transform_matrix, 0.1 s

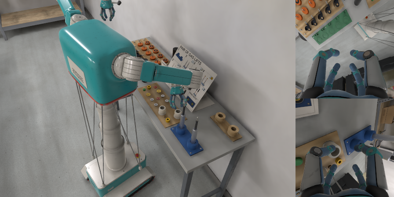R 349 -290 90, -29 -55 -78, -88 -16 44, 64, tips 0 -38 123, 39 0 123, 0 39 123, -39 0 123. L 306 402 438, 0 0 -100, 0 -100 0, 40, tips 0 27 123, 26 0 123, 0 -26 123, -27 0 123. Base. Camera -445 -1003 1120, 45 58 -67, 79 -62 -1
right matrix: 0.368 -0.884 -0.289 0.349 -0.817 -0.160 -0.553 -0.290 0.443 0.440 -0.781 0.090; gripper: 0.064; thumb: 0.000 -0.038 0.123; index: 0.039 0.000 0.123; middle: 0.000 0.039 0.123; ring: -0.039 0.000 0.123
left matrix: 1.000 0.000 0.000 0.306 0.000 -1.000 0.000 0.402 0.000 0.000 -1.000 0.438; gripper: 0.040; thumb: 0.000 0.027 0.123; index: 0.026 0.000 0.123; middle: 0.000 -0.026 0.123; ring: -0.027 0.000 0.123
base: 0.000 0.000 0.000

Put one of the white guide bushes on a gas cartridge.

right matrix: 0.368 -0.884 -0.289 0.351 -0.818 -0.160 -0.553 -0.289 0.443 0.440 -0.781 0.083; thumb: 0.000 -0.039 0.123
left matrix: 1.000 0.000 0.000 0.306 0.000 -1.000 0.001 0.402 0.000 -0.001 -1.000 0.438; index: 0.027 0.000 0.123; ring: -0.026 0.000 0.123
